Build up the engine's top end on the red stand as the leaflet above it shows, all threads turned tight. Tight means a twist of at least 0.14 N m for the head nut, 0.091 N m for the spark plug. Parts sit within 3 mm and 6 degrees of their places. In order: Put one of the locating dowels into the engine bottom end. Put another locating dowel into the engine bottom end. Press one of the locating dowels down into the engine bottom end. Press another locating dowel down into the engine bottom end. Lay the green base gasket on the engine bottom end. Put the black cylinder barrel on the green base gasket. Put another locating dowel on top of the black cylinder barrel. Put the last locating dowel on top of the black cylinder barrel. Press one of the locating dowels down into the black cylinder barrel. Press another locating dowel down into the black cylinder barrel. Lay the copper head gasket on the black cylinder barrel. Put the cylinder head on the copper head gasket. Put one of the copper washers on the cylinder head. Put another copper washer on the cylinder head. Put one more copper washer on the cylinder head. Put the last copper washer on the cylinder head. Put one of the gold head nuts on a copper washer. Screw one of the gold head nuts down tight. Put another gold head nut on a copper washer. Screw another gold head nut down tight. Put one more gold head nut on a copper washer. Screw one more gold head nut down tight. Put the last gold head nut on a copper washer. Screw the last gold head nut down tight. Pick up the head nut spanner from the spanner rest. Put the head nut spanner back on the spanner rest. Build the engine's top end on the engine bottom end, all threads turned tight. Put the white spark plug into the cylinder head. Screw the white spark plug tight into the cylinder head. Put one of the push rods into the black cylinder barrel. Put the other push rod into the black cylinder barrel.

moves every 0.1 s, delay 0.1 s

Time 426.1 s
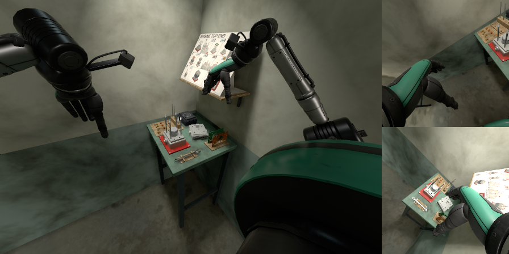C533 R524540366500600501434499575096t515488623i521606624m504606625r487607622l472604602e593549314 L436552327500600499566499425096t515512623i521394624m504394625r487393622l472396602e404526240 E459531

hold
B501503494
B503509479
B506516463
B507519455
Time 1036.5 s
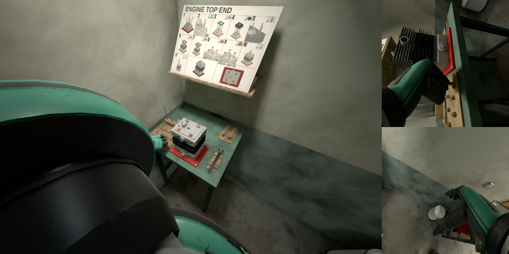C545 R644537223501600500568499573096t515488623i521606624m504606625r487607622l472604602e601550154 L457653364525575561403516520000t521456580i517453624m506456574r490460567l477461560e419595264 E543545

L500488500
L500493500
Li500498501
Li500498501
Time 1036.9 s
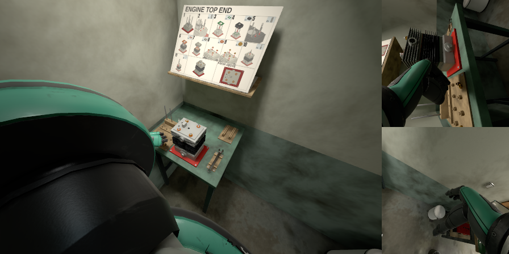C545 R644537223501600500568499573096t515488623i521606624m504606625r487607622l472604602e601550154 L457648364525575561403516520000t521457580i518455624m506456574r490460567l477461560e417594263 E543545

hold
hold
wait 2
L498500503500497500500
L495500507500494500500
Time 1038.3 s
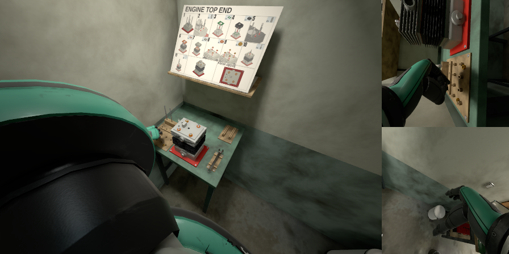C545 R644537223501600500568499573096t515488623i521606624m504606625r487607622l472604602e601550154 L446648376499575566403516480000t521456580i518453624m506456574r490460567l477461560e421596262 E543545

L484503519501482500500
L485504518501483500500
L488505515501485500500
L491507511500488500500
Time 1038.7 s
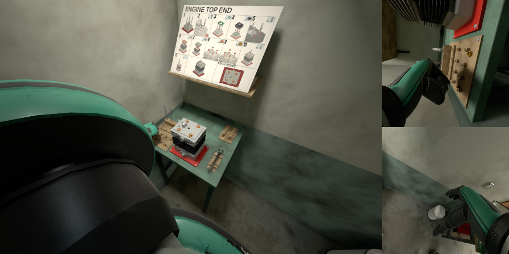C545 R644537223501600500568499573096t515488623i521606624m504606625r487607622l472604602e601550154 L439649384482575564411516456000t521456580i518453624m506456574r490460567l477461560e425598264 E543545

L495508506500493500500
L498507502
L499504500
hold
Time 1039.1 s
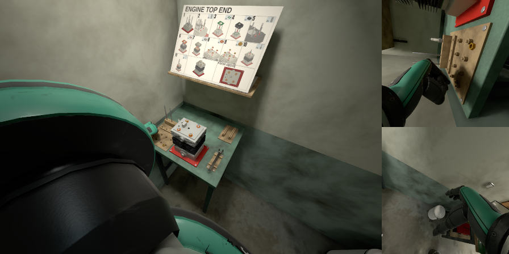C545 R644537223501600500568499573096t515488623i521606624m504606625r487607622l472604602e601550154 L436652387475575562417517447000t521456580i518453624m506456574r490460567l477461560e428600265 E543545

L500500500
hold
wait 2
L500502500
L500505500
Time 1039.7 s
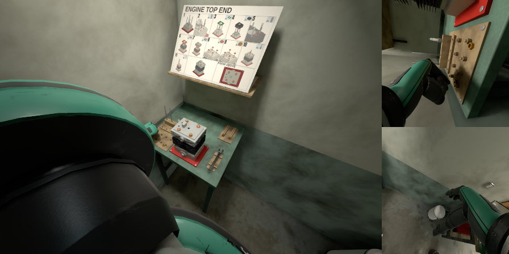C545 R644537223501600500568499573096t515488623i521606624m504606625r487607622l472604602e601550154 L436652387475575562417517447000t521456580i518453624m506456574r490460567l477461560e428600265 E543545

L500507500
L501507501
L501507501
L501505500500499500500
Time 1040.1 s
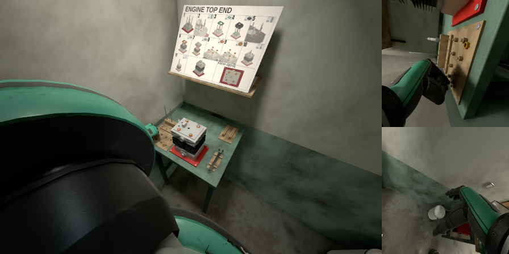C545 R644537223501600500568499573096t515488623i521606624m504606625r487607622l472604602e601550154 L436655387475575562417517447000t521456580i518453624m506456574r490460567l477461560e428600266 E543545

L501503499
L503503497i499499500
L505503496
L507502495
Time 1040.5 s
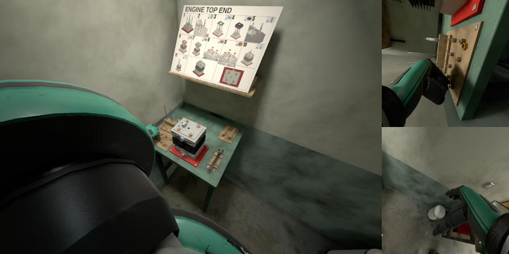C545 R644537223501600500568499573096t515488623i521606624m504606625r487607622l472604602e601550154 L437656387475574562417517446000t521456580i517453624m506456574r490460567l477461560e429601266 E543545

L507502495e498499496
L507502495e495498496
L507502495i499497501e495497497
L507502495e496498497
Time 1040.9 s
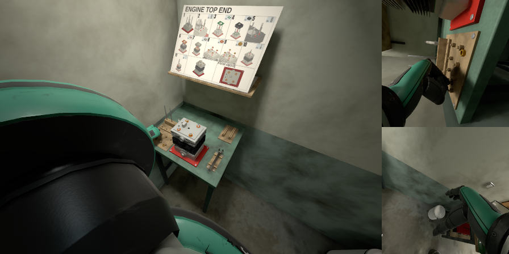C545 R644537223501600500568499573096t515488623i521606624m504606625r487607622l472604602e601550154 L440656385475574562417517446000t521456580i517454624m506456574r490460567l477461560e429600264 E543545

L506502495i499497501e496498497
L507502495e497498497
L507502494e497498496
L507502494e497498496
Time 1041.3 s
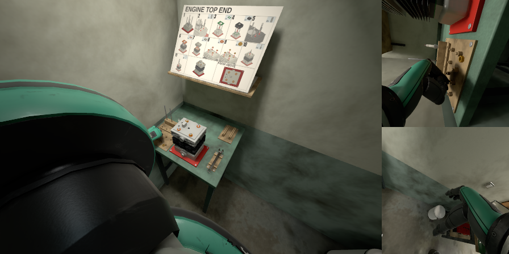C545 R644537223501600500568499573096t515488623i521606624m504606625r487607622l472604602e601550154 L443656383475574562417517446000t521456580i517451625m506456574r490460567l477461560e427600263 E543545

L506502494e497499496
L507502494e498499497
L506502494i500501500e498498497
L505502494i500502499e498498496
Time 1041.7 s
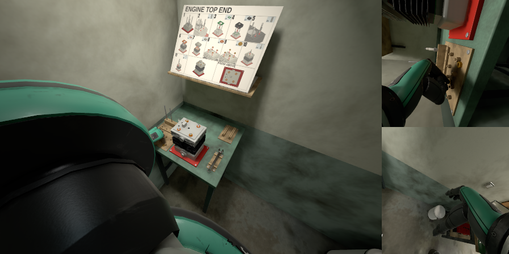C545 R644537223501600500568499573096t515488623i521606624m504606625r487607622l472604602e601550154 L445656381475574562417517446000t521456580i517450625m506456574r490460567l477461560e426599261 E543545

L504502493e497498496
L503502492e495497495
L501502492i500499501e494496495
L499502492e493495496
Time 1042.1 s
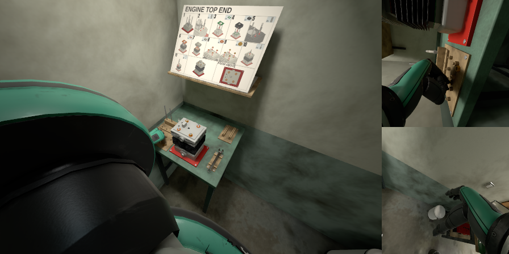C545 R644537223501600500568499573096t515488623i521606624m504606625r487607622l472604602e601550154 L447656378475574562418517446000t521456580i517451625m506456574r490460567l477461560e425598259 E543545

L498502494
L498502495i500501500
L498498497i500502499
L499493499i501504499e496498498
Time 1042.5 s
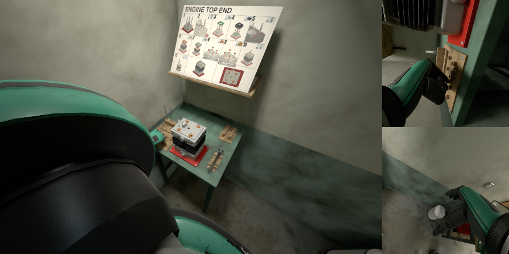C545 R644537223501600500568499573096t515488623i521606624m504606625r487607622l472604602e601550154 L447656376475574562418517446000t521456580i517448626m506456574r490460567l477461560e423597257 E543545

L500485500i501504499e494496498
L500481500i500499500
L500482500
L500487500e497498499
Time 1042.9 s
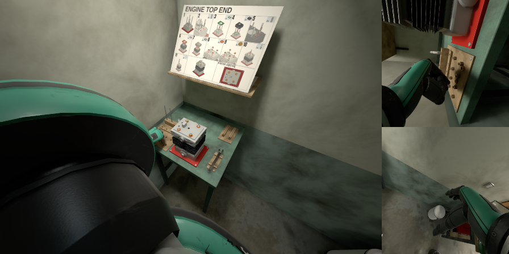C545 R644537223501600500568499573096t515488623i521606624m504606625r487607622l472604602e601550154 L446650376475575562417516446000t521456580i518453624m506456574r490460567l477461560e422595256 E543545

L500493500
hold
hold
hold
hold
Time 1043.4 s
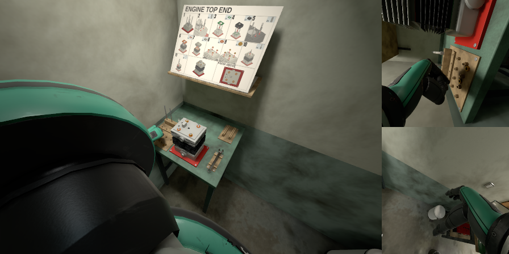C545 R644537223501600500568499573096t515488623i521606624m504606625r487607622l472604602e601550154 L446648376475575562418516446000t521456580i517452624m506456574r490460567l477461560e421595255 E543545

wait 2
Lt500499502i499497501
Lt500501516i498483504
Lt497517537i497463504
Lt495546539i499454499l501500500
Lt495550524
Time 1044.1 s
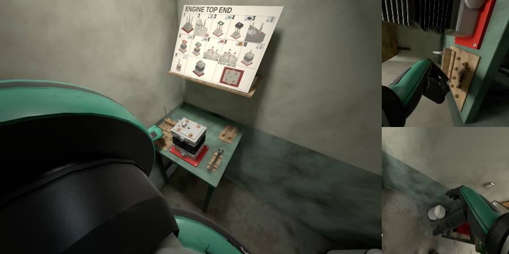C545 R644537223501600500568499573096t515488623i521606624m504606625r487607622l472604602e601550154 L446648376475575562417516446000t520459600i515433628m506456574r490460567l477461560e421595255 E543545

Lt498535506i501481496
Lt499517498i500490497
hold
hold
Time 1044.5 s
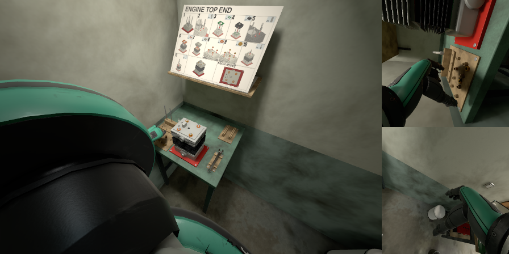C545 R644537223501600500568499573096t515488623i521606624m504606625r487607622l472604602e601550154 L446648376475575562417516446067t515509624i515397624m506456574r490460567l478461560e421595255 E543545

hold
hold
L500501501498500499500t500491502i500510502
L499501502495499498500t500486501i500516501
L499502504491498496500t500486499i500516495
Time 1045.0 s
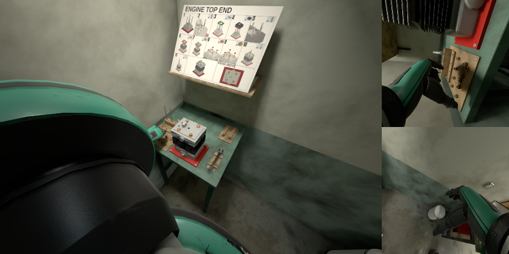C545 R644537223501600500568499573096t515488623i521606624m504606625r487607622l472604602e601550154 L446648376475575561418516446068t515510623i515397624m506456574r490460567l478461560e421595256 E543545

L499502505489497494500t500489494i500513488
L499502505487495493500t500490488i501512484
L499501504487494493500t501489485i501510489
L500501504486493493500t501490488i501510495
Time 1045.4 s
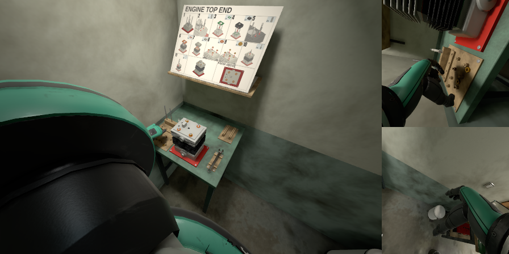C545 R644537223501600500568499573096t515488623i521606624m504606625r487607622l472604602e601550154 L446649377478585548421514440038t515492618i515420613m506456574r490460567l478461560e421596261 E543545

L500500503486493493500t501487494i501509499
L500500503486493492500t501490498i501505500
L499500503486494492500t501491499i500505500
L499500503486494492500t500502499i500502499m500500499r500500499l501499499
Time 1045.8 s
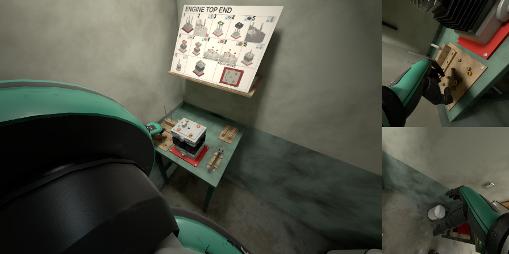C545 R644537223501600500568499573096t515488623i521606624m504606625r487607622l472604602e601550154 L446650378484594529429509430018t516477607i517431608m506456574r490460567l478461560e423598267 E543545

L499501503486494492500t500505500i501502500m499500500l501499500
L499503503487495492500t501500500i500501500m500500501
L499504503488495493500t500497500i500501500m500500501
L499509502491496495500t500495500
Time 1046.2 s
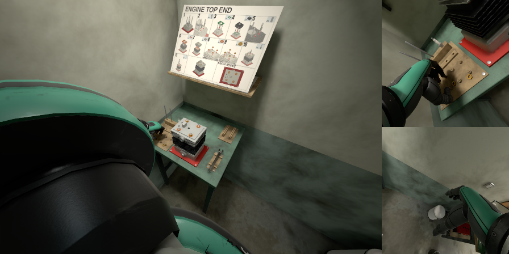C545 R644537223501600500568499573096t515488623i521606624m504606625r487607622l472604602e601550154 L446651378494599509436503424017t517477607i518433608m506457574r490460566l479461559e423597275 E543545

L500514501495498496500t500499500i500502500
L500515500498499498500t500498499i500504499m500500498r500500498l500500498
L500511500t500501500i500501500m500500499r500500501l500501500
L500506500500500500500t500497499i500502499m500500499r500500499l500500499
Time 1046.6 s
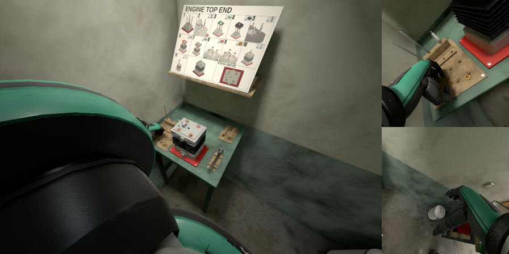C545 R644537223501600500568499573096t515488623i521606624m504606625r487607622l472604602e601550154 L446656378499600499439499421012t517473606i518435608m506457574r490460565l479460559e424598279 E543545

Lt501499500i500498500m500500501r500500501l500500501
hold
L500500499t500500501
hold
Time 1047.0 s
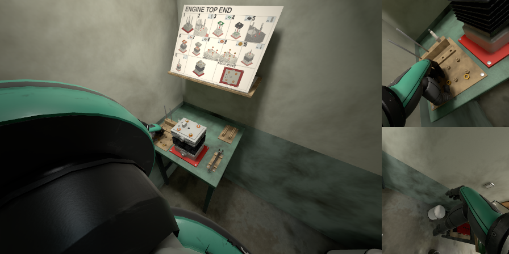C545 R644537223501600500568499573096t515488623i521606624m504606625r487607622l472604602e601550154 L446657378500600499439499421011t518472606i518435607m506457574r490460566l478461559e425598279 E543545

hold
hold
L500501500
L500503500
L500505500
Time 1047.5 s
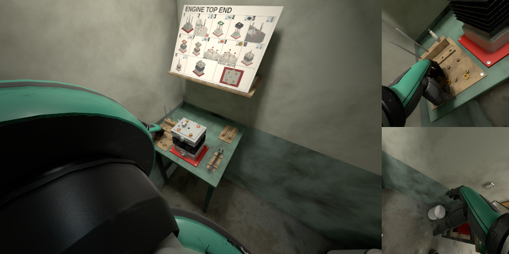C545 R644537223501600500568499573096t515488623i521606624m504606625r487607622l472604602e601550154 L446658378499600499439499421011t517472607i518434607m506457574r490460566l478461559e425598279 E543545

L500507500
L500508501
L499509501
L499506500
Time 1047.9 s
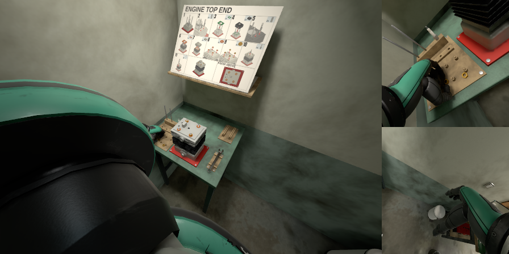C545 R644537223501600500568499573096t515488623i521606624m504606625r487607622l472604602e601550154 L446661378500600499439499421011t517472607i518434607m506457574r490460566l478461559e426598279 E543545

L500504500
hold
hold
Lt500497500i500502501
Lt500495500i500504501
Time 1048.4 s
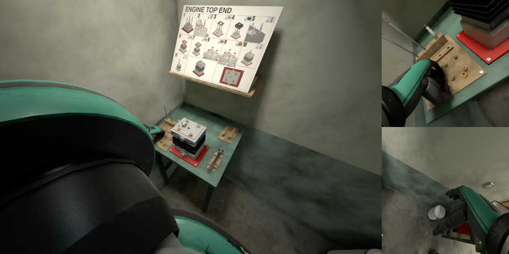C545 R644537223501600500568499573096t515488623i521606624m504606625r487607622l472604602e601550154 L446662378500600500439499421011t517472606i518434607m506457574r490460566l478461559e426598280 E543545

Li500504501
Li500504500
Li500505500
Lt500499500
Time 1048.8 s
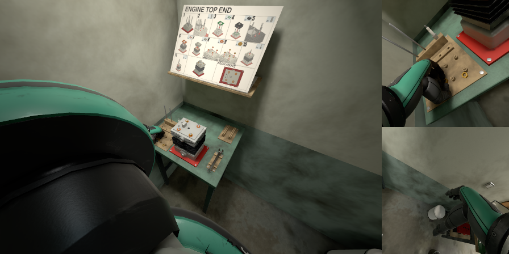C545 R644537223501600500568499573096t515488623i521606624m504606625r487607622l472604602e601550154 L446662379500600500439500421004t517467606i518438607m506457574r490460566l478461559e426598280 E543545

Lt500498500i500504501
Lt500501500i500501500
Lt501499499i501502499m500500498r500500498l501500498
Lt501498498m500500497r500500497
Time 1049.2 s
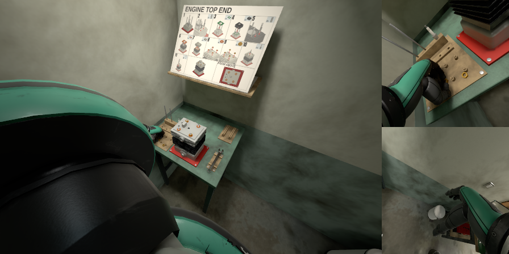C545 R644537223501600500568499573096t515488623i521606624m504606625r487607622l472604602e601550154 L446662379500600500439500421002t517466607i518441608m506457574r490460566l478461559e426598280 E543545

Lt500497498i500503499m500500497r500500497l501500497
L499501499t500497499m500500497r500500497
L499500499m500500497r500500497l500500498
L499497499m500500497r500500497l500500498
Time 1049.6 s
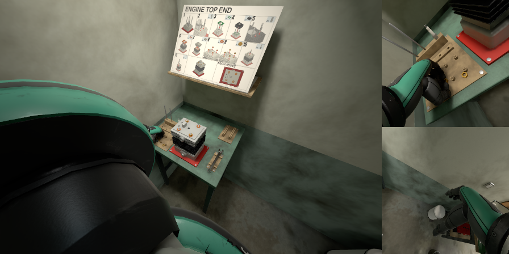C545 R644537223501600500568499573096t515488623i521606624m504606625r487607622l472604602e601550154 L446662378500600500439500421002t518466605i518441607m506457570r490460562l479461556e426598280 E543545

L500494499i500504499m500500497r500500497l500499498
L500491500t500497499m500500497r500499498l501499498
L500489500r500499498l500499498
L500487501m500499498r500499499
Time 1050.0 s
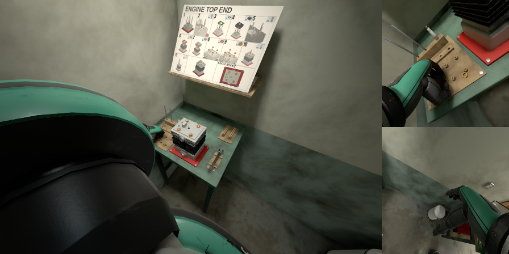C545 R644537223501600500568499573096t515488623i521606624m504606625r487607622l472604602e601550154 L446660378499600499439499421001t518466606i518442608m506457566r490460559l479460554e425598279 E543545

L500486500
L500488500t501496499i501504498r500499499
L500491500e501501499
L500495500
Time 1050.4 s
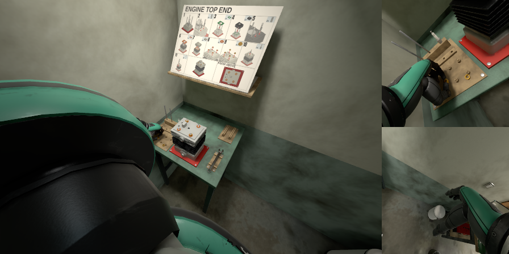C545 R644537223501600500568499573096t515488623i521606624m504606625r487607622l472604602e601550154 L446655378499600500439499421002t518466606i518442608m506456565r490459558l478459552e424597278 E543545

hold
L500499500
hold
hold
L505493500500499500500
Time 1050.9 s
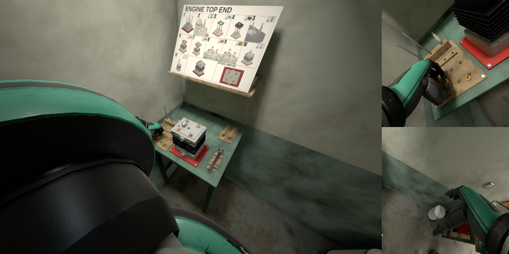C545 R644536223501600500568499573096t515488623i521606624m504606625r487607622l472604602e601550154 L446653378499600499439499421002t518466606i519442608m506456564r490458557l478459552e424598278 E543545

L510486499
L519475498500498500500
L526466497500497500500
L530460497500497500500
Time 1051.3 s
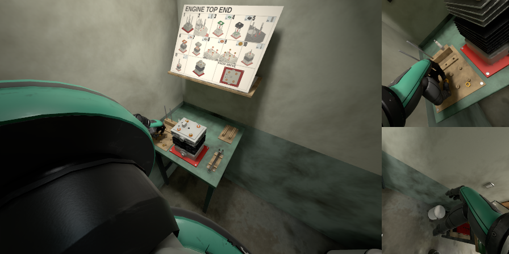C545 R644536223501600500568499573096t515488623i521606624m504606625r487607622l472604602e601550154 L451646378499600500440499420002t518466606i519442608m506456564r490458557l478459552e425598278 E543545

L531459496499497499500
L530460496499497499500
L529461496499497499500
L529462496500497499500
